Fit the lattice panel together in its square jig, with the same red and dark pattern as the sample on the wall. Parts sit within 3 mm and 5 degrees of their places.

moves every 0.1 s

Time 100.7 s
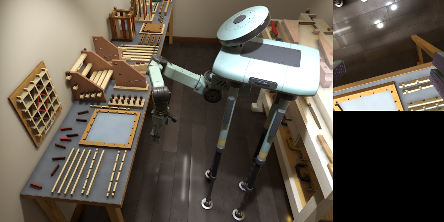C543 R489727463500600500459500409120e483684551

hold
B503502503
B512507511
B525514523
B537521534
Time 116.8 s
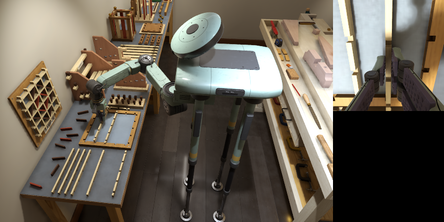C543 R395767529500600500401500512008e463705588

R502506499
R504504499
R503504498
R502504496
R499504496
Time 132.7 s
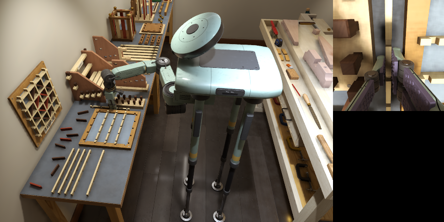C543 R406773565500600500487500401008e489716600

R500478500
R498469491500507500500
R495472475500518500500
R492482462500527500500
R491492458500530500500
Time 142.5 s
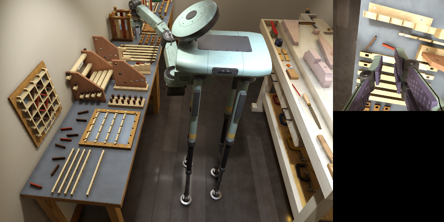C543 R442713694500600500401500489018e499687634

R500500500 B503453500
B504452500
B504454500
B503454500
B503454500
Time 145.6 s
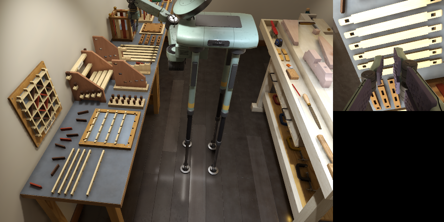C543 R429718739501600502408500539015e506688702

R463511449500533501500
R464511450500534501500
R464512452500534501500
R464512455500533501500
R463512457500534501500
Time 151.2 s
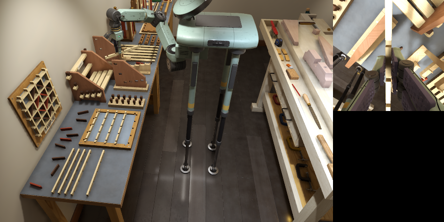C543 R415707633500600501439499579008e481675689

R523502437499480500500e476498487
R522504436499481500500e464507485
R520507437499482499500e461506480
R518509437499483499500e463500473
R517511435499484500500e456505467
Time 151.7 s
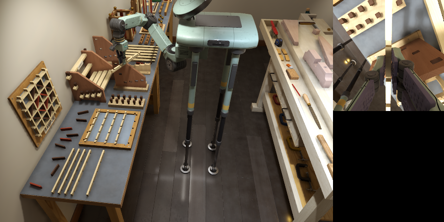C543 R426710600500600501417500555008e465675680

R516514435499486500500e455507463
R513517436499487500500e453512458
R512519436499488500500e456511452
R510521437499490500500e463508450
R508523438499491500500e470505448
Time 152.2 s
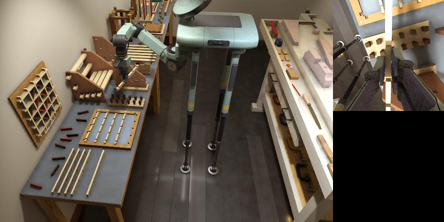C543 R431718571500600501407500538008e442679657

R507524437499492500500e468515444
R507525437499492500500e471519442
R507526437499492500500e478515441
R506526437499492501500e486509441
R506526437499492501500e490510441
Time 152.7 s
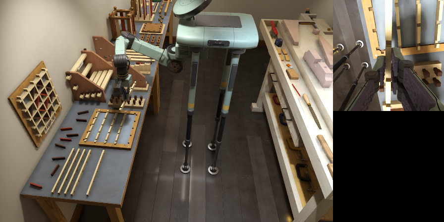C543 R435730539500600501403500524008e430685627

R506526438499493500500
R506531440499493500500
R505538447499494501500
R503546459498495501500
R501552475499497500500
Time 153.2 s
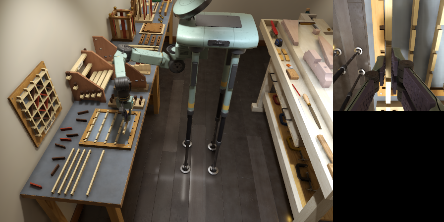C543 R438750510500600501401500512008e428693600

R500547489
R499535497
R499521500
R499509500
hold
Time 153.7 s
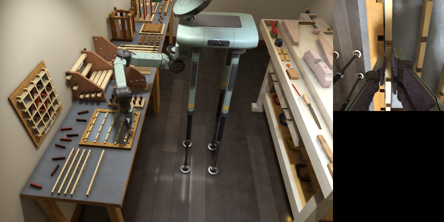C543 R438763508500600500401500511008e427700598

hold
hold
R498506502
R498511503
R498513503
R500511501
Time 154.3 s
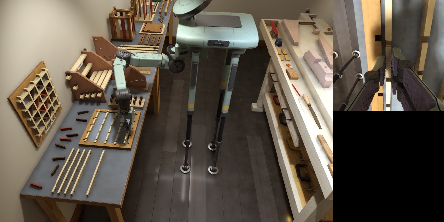C543 R438767509500600500401500511008e426702599

R502507500
R504503499
R504503497
R501503496
R498502497499500500500
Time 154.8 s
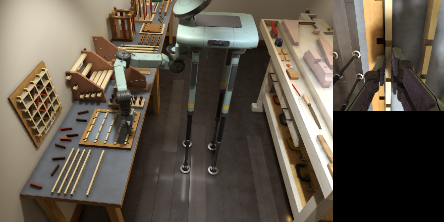C543 R438768508500600501401500511008e426702597

R497501500
R497502500
R498504500
R498506500
R498505500
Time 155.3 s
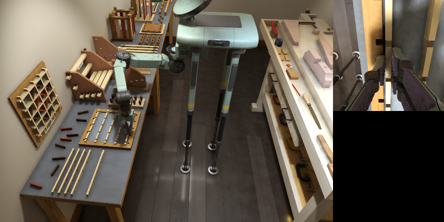C543 R438770508501600500401501511008e426703598

R498503500
hold
hold
R500500500500500500500
hold
hold
hold
R499500500500500500510
R499500500500500500509
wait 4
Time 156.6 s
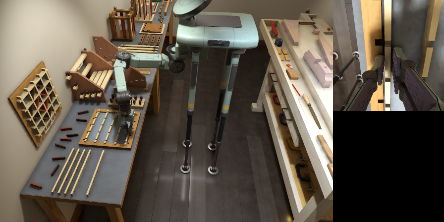C543 R438770508501600500401501511016e426704598

R501500500
hold
R500496500
R499487500500500501500
R498480500
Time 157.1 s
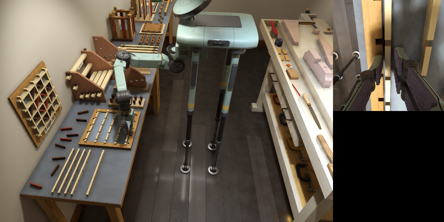C543 R438768508500600500401500511017e426702598

R499480500
R500486500
hold
R500498500
hold
hold
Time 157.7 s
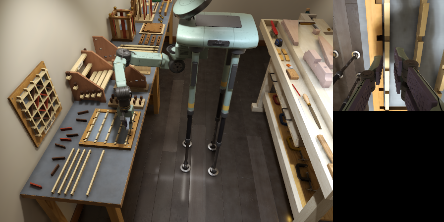C543 R438761508500600500401500511017e427699598

hold
B500502500
B500505500
B500508500
B500511500
B500514500
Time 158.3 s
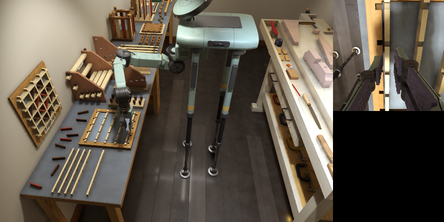C543 R438761506500600500401500511017e426699595

B500518500
B500521500
B500523501
B500525501
B499528500
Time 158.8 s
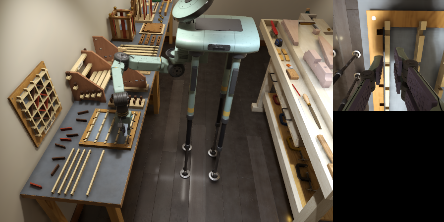C543 R436761495500600500401500511017e425699584

B499530500
B500533500
B500535501
B500538500
B500539500
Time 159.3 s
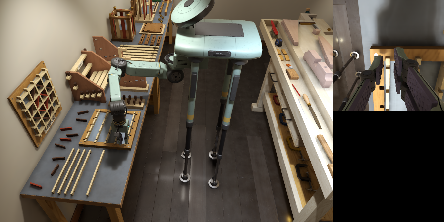C543 R435761477500600500401500511017e423699567

B500540500
B500542501
B499544501
B499544500
B500545500
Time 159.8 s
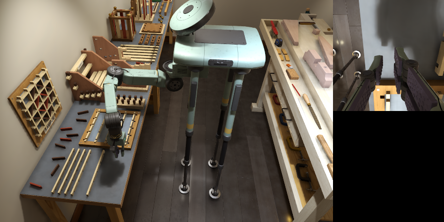C543 R433761458500600500401500511017e421699545

B500546500
B500547501
B499548501
B500548501
B500548500
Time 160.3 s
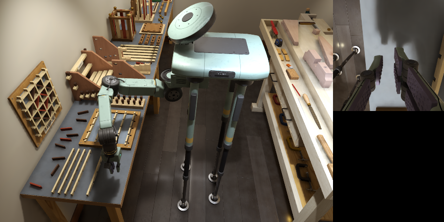C543 R430761431500600500401500511017e418699521

B500548500
B499549500
B499547501
B500546501
B500545500
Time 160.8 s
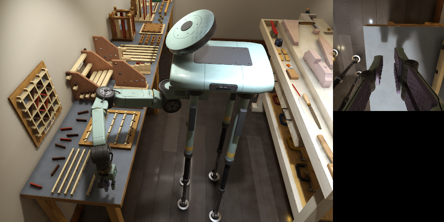C543 R428761406500600500401500510017e416699496

B500545500
B500543500
B500543501
B499540501
B499539501
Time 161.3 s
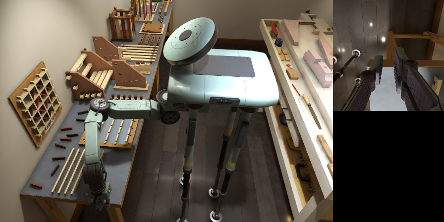C543 R425761384500600500401500510017e414699474

B500537500
B500535500
B500532500
B500530500
B500528500
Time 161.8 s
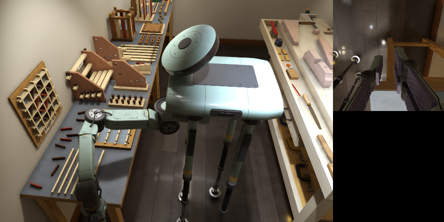C543 R424761366500600500401500510017e412699456

B500526500
B500522501
B500519501
B500517500
B500514500
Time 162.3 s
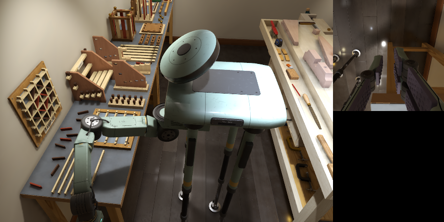C543 R423761355500600500401500510017e411699445

B500511500
B499508500
B500505500
hold
hold
